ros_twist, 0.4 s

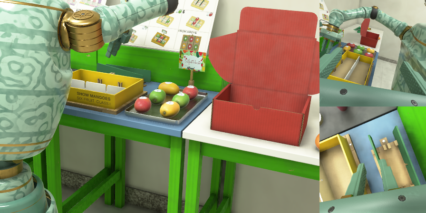R 601 -127 913, 14 40 -91, 96 -29 1, 27. L 346 195 1117, 2 -100 -7, -100 -2 0, 110. Base. Camera -1081 -784 1334, 91 24 -34, 27 -96 4

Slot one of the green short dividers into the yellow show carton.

right_twist: {linear: {x: 0.020, y: -0.008, z: -0.068}, angular: {x: 0.19, y: -0.15, z: 0.27}}
right_gripper: {position: 0.027}
left_twist: {linear: {x: 0.000, y: 0.000, z: 0.000}, angular: {x: 0.00, y: 0.00, z: 0.00}}
left_gripper: {position: 0.110}
cmd_vel: {linear: {x: 0.000, y: 0.000}, angular: {z: 0.000}}
